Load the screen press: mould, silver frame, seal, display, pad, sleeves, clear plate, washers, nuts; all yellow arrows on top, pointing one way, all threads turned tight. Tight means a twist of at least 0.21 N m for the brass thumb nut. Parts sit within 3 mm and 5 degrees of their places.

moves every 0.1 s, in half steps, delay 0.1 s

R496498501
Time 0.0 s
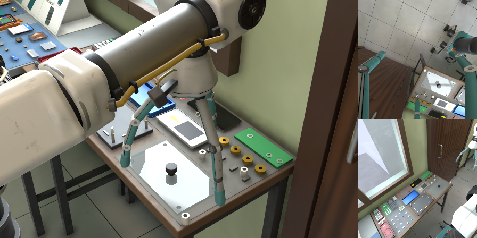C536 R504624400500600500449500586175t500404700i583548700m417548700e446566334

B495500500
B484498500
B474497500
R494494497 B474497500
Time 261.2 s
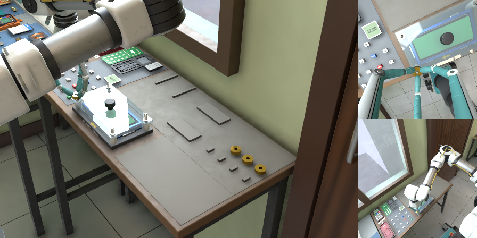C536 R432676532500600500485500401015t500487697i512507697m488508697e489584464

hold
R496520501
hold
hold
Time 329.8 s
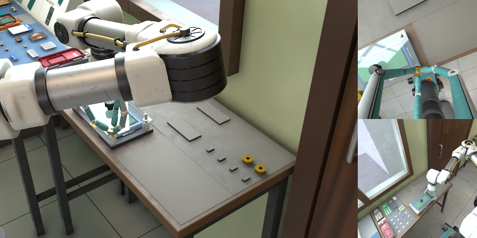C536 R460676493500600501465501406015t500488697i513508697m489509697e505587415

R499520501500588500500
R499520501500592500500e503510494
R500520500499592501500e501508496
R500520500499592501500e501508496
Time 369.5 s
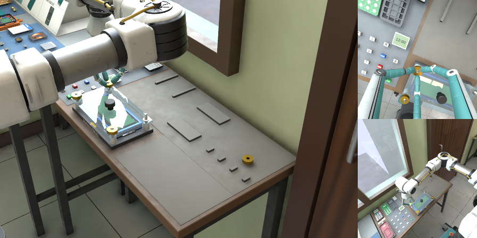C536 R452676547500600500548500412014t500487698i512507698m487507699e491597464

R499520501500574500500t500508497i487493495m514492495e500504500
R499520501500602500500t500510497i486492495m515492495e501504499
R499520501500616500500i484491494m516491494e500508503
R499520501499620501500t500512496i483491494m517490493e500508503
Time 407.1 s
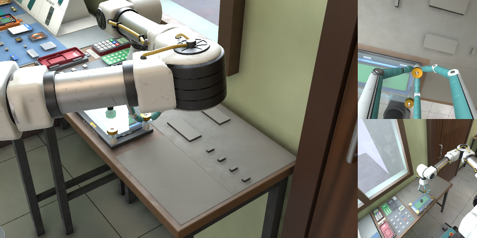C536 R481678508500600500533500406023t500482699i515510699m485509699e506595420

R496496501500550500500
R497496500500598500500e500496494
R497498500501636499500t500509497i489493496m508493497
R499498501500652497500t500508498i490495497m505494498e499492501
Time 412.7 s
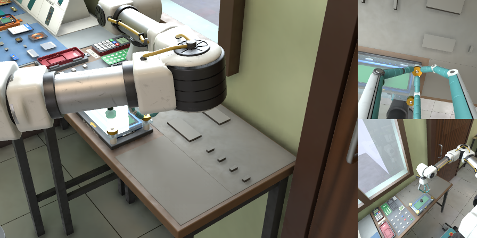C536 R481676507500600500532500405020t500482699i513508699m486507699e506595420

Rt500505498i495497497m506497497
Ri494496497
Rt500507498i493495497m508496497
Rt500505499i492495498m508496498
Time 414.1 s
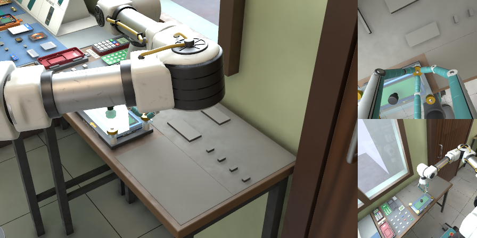C536 R480676508501600500455500411014t500487697i512508698m488507698e506594420

R499520501499624501500e501504496
R499520501500616500500
R497518500500606500500
R497518500500600500500
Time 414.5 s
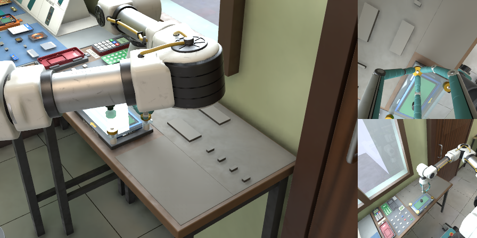C536 R480676508500600500411500455015t500487697i513508698m489508697e506594421

R497520500500596500500
R497520500500594500500e500506500
R497520500500592500500e500504500
R497520500499592501500e501506496
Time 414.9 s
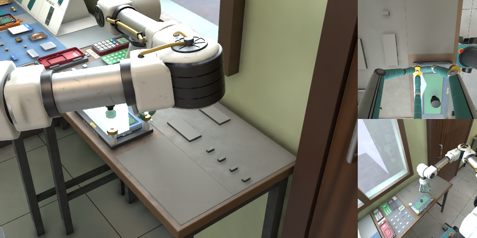C536 R480676508501600500400501504015t500487697i513507697m489508697e506593421

R499520499499592501500e501506496
R499520499499594501500
R499520499500594500500
R497520497500594500500
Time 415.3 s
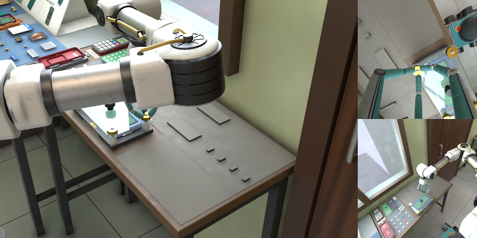C536 R481676508500600500414500551015t500487697i516504697m492509697e506593421

R497520497500588500500
R497520497500566500500
hold
hold
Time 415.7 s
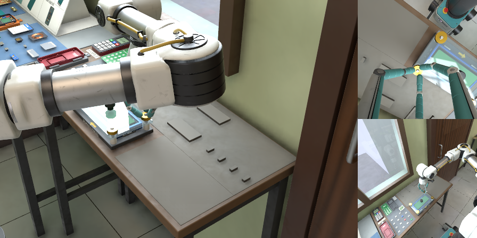C536 R481676508501600500439500579016t500487697i518502697m494511697e506593421

hold
hold
R494518494499504501500
hold
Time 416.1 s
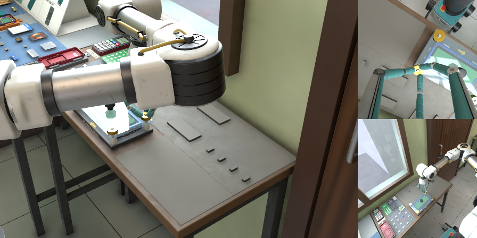C536 R481676508501600500441500581016t500487697i518502697m495511697e506593421

hold
R493518496500460500500e501506493
R493518496500414500500e501508493
R494518494500378500500e501510493
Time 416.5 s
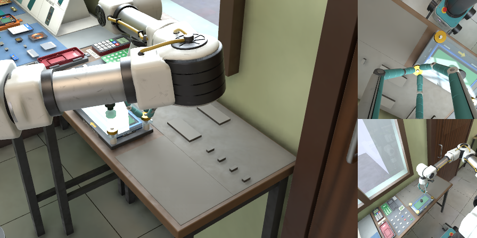C536 R481676508500600500428500569015t500487697i516504697m492510697e506592421

R497518497499364501500e501514499
R500518500497358500500e503516497
R500518503497356500500e503516497
R500518503499354499500e501516501
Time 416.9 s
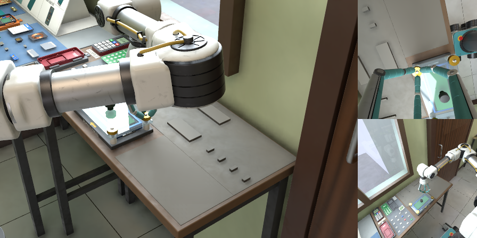C536 R480676507500600500400500500015t500487697i512507697m488508697e506593420

R499518501500354500500e501512496
R499518501500354500500
R499518501499362501500
R497518503497398500500
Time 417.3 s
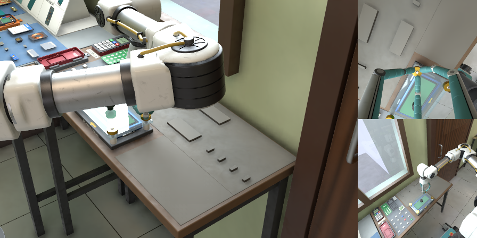C536 R481676507500600500430500429015t500487697i512507697m488508697e506594420

hold
hold
R496518501500492500500
hold
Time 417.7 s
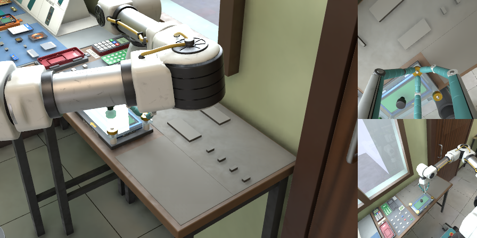C536 R481676508500600500450500414015t500487697i512507697m488508697e506594421

hold
R497518503500528500500
R497518503500556500500
R499518501500578500500e501508496
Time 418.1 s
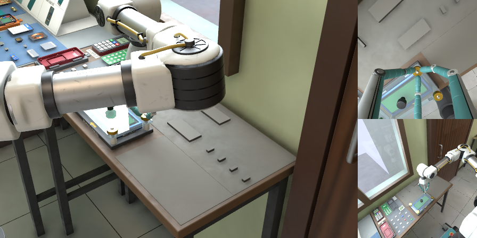C536 R480676508500600500441500420015t500488697i513506697m489509697e506594421

R499518501500588500500e501504493
R499520501500590500500e501504493
R499520501500592500500e501506493
R499520501500592500500e501508496
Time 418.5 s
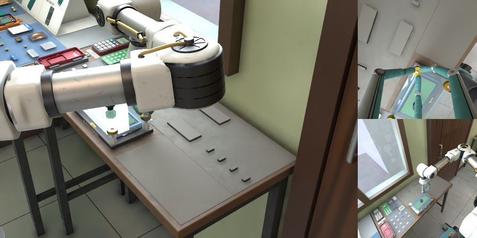C536 R480676508500600500410500456015t500488697i513506697m489509697e506593421

R499520501500594500500e501508496
R499520501500594500500e501508496
R499520501500594500500e501508496
R499520501500592500500e501508496
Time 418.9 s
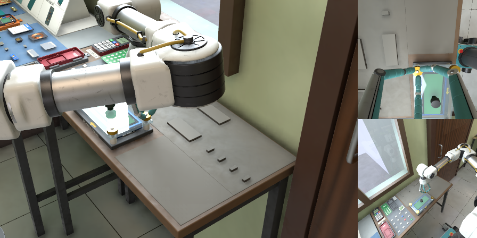C536 R480676508501600500400501504015t500488697i514505697m490509697e505593421

R500520500500592500500e501508496
R499520499500592500500e501510496
R499520499500594500500e501508496
R499520499500594500500e501508496
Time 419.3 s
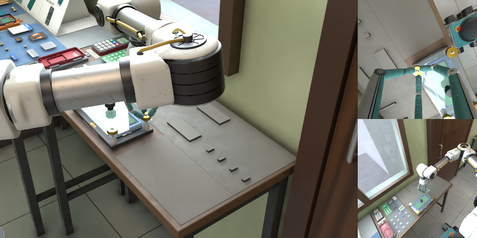C536 R480676508501600500414501551015t500487697i515504697m491510697e505592421

R499520499500588500500e501508496
R499520499500566500500
R497520497
hold
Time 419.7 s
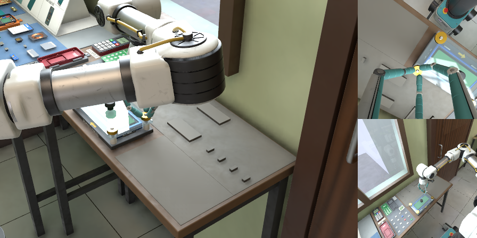C536 R481676508501600500439500579016t500487697i517502697m493511697e505592421

hold
hold
hold
R496520496499460501500
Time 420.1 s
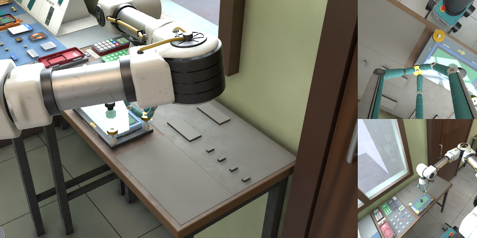C536 R481676508501600500441500581016t500487697i517502697m494511697e505592421

R496520496499414501500
R496520496499378501500e503516492
R497520497500364500500e501514496
R500520500500358500500e501512496
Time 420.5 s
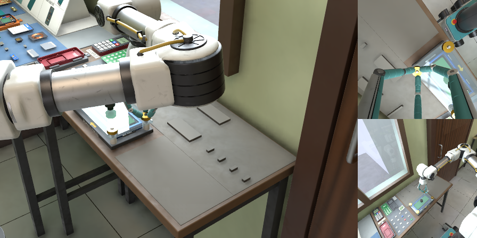C536 R480676508500600500408500539015t500487697i513506697m489508697e506593420

R500520500500356500500e501512496
R499518501497354500500
R499518501497354500500
R499518501497354500500
